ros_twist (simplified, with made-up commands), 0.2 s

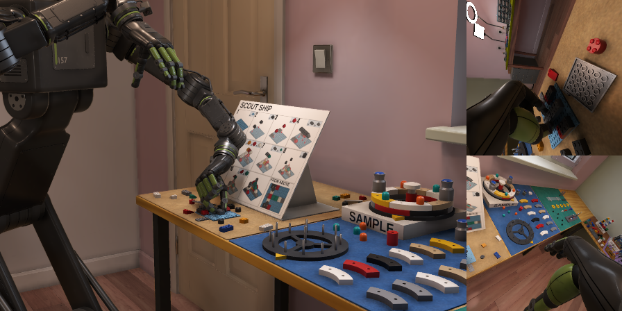R 492 -165 347, 0 0 -100, 100 0 0, 96, tips 15 -12 123, 21 106 124, 4 106 125, -13 107 122, -28 104 102. L 529 37 19, 50 -29 -81, 50 87 0, 4, tips 15 -34 124, 16 -61 126, 7 -44 65, -10 -42 58, -22 -41 53. Base. Camera 1265 -1253 416, -47 87 -17, 88 47 -1

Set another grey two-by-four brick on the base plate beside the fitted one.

right_twist: {linear: {x: 0.000, y: 0.000, z: 0.000}, angular: {x: 0.00, y: 0.00, z: 0.00}}
right_gripper: {position: 0.096}
right_thumb: {thumb_x: 0.000, thumb_y: 0.000, thumb_z: 0.000}
right_index: {index_x: 0.000, index_y: 0.000, index_z: 0.000}
right_middle: {middle_x: 0.000, middle_y: 0.000, middle_z: 0.000}
right_ring: {ring_x: 0.000, ring_y: 0.000, ring_z: 0.000}
right_little: {little_x: 0.000, little_y: 0.000, little_z: 0.000}
left_twist: {linear: {x: -0.005, y: 0.001, z: -0.001}, angular: {x: 0.00, y: 0.00, z: 0.00}}
left_gripper: {position: 0.000}
left_thumb: {thumb_x: 0.000, thumb_y: -0.015, thumb_z: -0.008}
left_index: {index_x: 0.005, index_y: 0.014, index_z: -0.004}
left_middle: {middle_x: 0.000, middle_y: 0.000, middle_z: 0.000}
left_ring: {ring_x: 0.000, ring_y: 0.000, ring_z: 0.000}
left_little: {little_x: 0.000, little_y: 0.000, little_z: 0.000}
cmd_vel: {linear: {x: 0.000, y: 0.000}, angular: {z: 0.00}}
